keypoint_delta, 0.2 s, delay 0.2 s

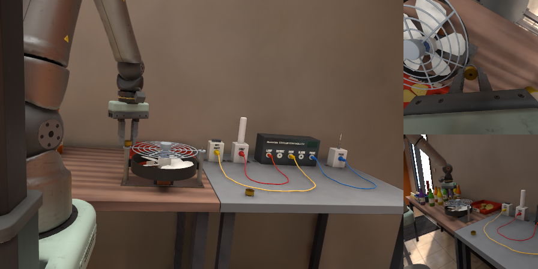R -211 199 841, 0 100 0, -79 0 -62, 26. Base. Camera 1130, 2 18 98, 100 -9 0

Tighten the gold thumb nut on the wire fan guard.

R500500500520500475480500525 B500500500
